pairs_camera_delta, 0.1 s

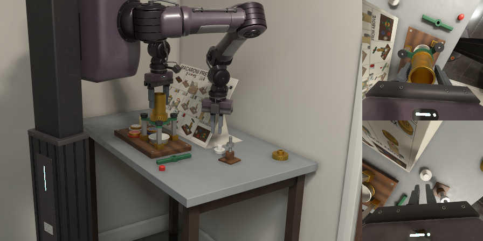R 134 37 1750, -2 96 29, 96 10 -28, 16. L -86 -66 1768, -2 96 29, -68 20 -71, 63. Base. Camera 630, 2 -96 -29

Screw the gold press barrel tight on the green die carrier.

R: position x=+0 y=+0 z=+0 rotation rx=-0.1 ry=+0.0 rz=-0.1 | L: position x=+0 y=+0 z=+0 rotation rx=+0.4 ry=-25.4 rz=-7.6 | base forward=+0 left=+0 turn_left=+0.0
